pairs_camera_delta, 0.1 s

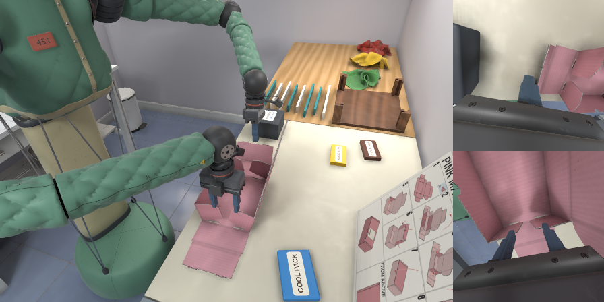R -2 151 813, 9 80 59, 93 15 -35, 55. L 110 -49 1099, 5 92 39, -34 39 -86, 0. Base. Camera 699, -6 -79 -61

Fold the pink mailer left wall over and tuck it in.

R: position x=-1 y=+2 z=+11 rotation rx=+0.6 ry=-0.2 rz=+1.0 grip=-4 | L: position x=+1 y=+23 z=+15 rotation rx=-2.7 ry=-0.2 rz=+0.4 | base forward=+0 left=+0 turn_left=+0.0
